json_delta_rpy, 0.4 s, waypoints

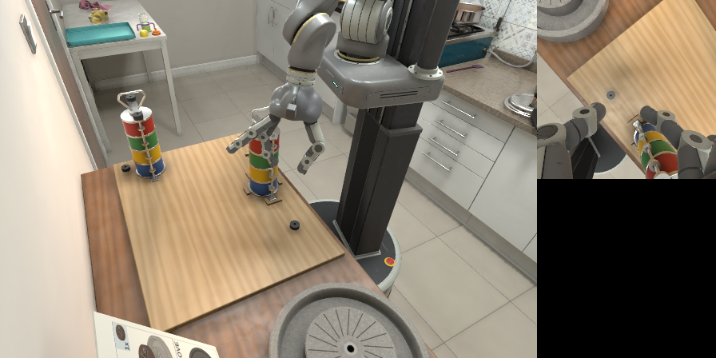R 374 321 232, 18 21 -96, 87 -49 6, 47, tips 0 -41 176, 30 124 157, 0 29 178, -30 121 160. Base. Camera 569 918 701, -19 -74 -64, -97 24 1

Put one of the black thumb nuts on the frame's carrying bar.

{"arm": {"position": {"x": -29.6, "y": 18.1, "z": -153.6}, "rotation": {"roll": -8.6, "pitch": 3.5, "yaw": 22.9}, "grip": 0.25, "thumb": {"thumb_x": 0.0, "thumb_y": 8.9, "thumb_z": 0.0}, "index": {"index_x": 0.0, "index_y": 1.0, "index_z": 0.0}, "middle": {"middle_x": 0.0, "middle_y": 0.4, "middle_z": 0.1}, "ring": {"ring_x": 0.0, "ring_y": 3.4, "ring_z": -3.3}}}
